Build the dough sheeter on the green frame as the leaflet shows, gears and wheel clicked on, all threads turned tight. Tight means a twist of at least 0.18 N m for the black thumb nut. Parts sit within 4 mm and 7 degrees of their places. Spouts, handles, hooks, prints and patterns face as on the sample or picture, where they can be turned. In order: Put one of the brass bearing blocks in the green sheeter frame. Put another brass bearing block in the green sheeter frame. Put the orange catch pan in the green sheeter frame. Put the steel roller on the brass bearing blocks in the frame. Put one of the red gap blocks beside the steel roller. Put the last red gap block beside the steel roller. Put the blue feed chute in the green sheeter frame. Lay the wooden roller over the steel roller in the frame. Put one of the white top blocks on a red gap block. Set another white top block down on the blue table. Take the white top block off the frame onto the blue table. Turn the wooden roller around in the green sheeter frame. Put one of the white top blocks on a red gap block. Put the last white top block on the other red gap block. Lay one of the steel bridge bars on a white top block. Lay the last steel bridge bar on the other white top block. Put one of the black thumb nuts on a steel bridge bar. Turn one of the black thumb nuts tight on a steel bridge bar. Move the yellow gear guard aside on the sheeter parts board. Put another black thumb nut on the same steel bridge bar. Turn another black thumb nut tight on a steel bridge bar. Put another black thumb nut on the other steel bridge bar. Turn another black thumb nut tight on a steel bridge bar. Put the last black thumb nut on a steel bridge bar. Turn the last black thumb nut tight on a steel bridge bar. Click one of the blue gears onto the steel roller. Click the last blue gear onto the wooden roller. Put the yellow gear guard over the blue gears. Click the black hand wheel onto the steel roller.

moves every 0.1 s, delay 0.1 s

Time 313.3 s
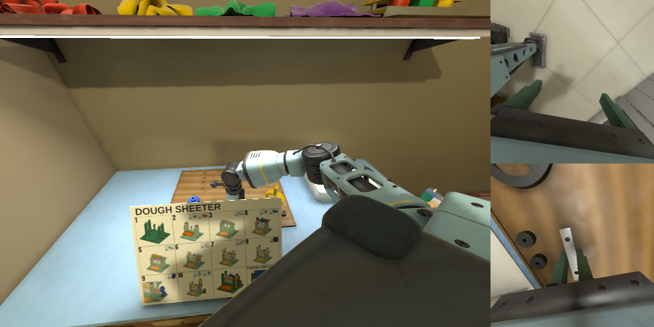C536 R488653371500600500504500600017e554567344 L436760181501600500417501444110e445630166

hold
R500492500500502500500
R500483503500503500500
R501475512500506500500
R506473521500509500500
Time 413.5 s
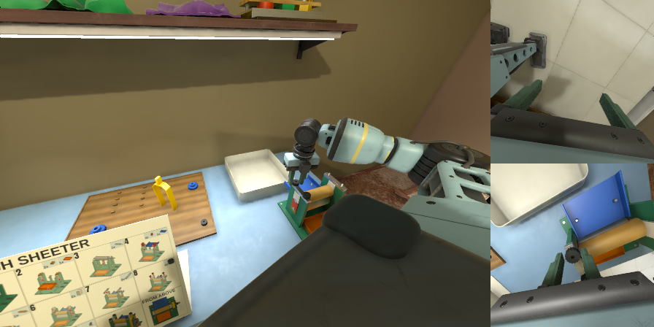C536 R550610371500600501598500520032e611556323 L436760181501600500417501444110e444630168

R500500500499449500500
R500500500500449500500e500497500
R500500500500450500500
R500499500500450500500
R500501499500449499500
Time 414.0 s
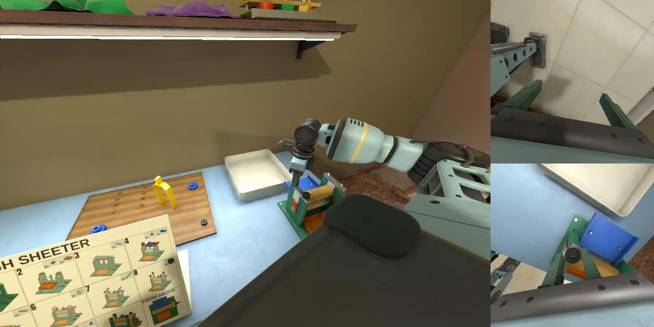C536 R550610371500600501540500591032e611556324 L436761182501600500417501444110e444630168

R500500500500449500500
R500500500500450500500
R500500500500450500500
R500500500500450500500
R500500500500450500500
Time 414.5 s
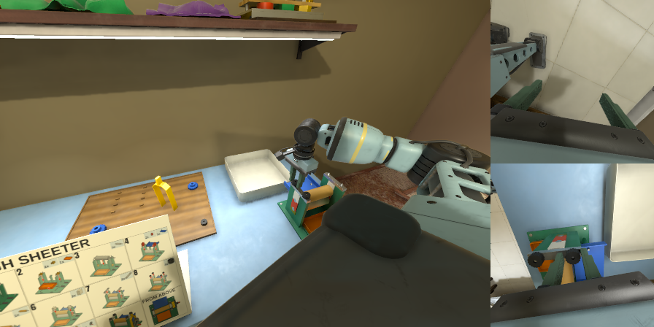C536 R550610371500600501448499586032e611556324 L436761182501600500417501444110e444630168

R500500500500454500487
R500500500500488500500
R500500500500527500500
R500500500500546500500e501496500
R500500500500550500500
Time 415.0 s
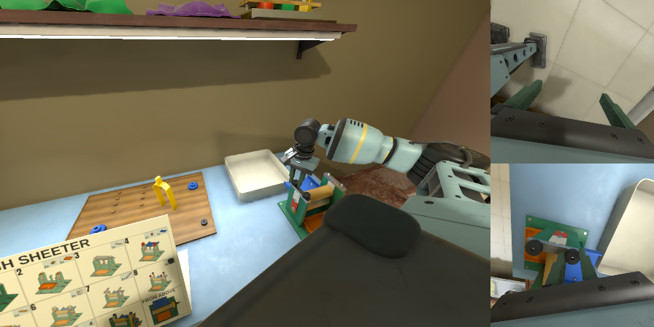C536 R550610371500600501441500581025e611556324 L436760181501600500417501444110e444630168

R500500500501551500492
R501500499500551500500
R501500499500550500500
R501500499500550500500
R501500498500551500500
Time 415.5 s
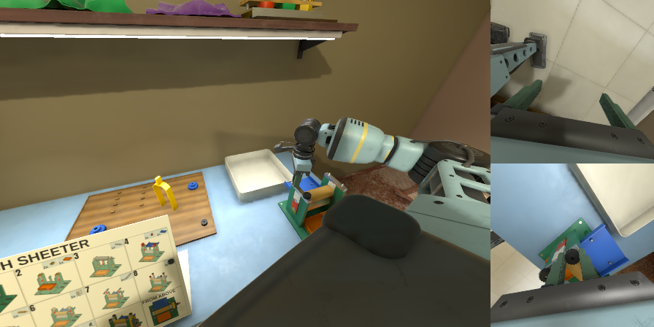C536 R550610371500600501523499597025e611556323 L436760181501600500417501444110e444630167

R501500498501551500500
R500500498500550500500
R500500497500550500500
R500500497500551500500
R500500497500551500500
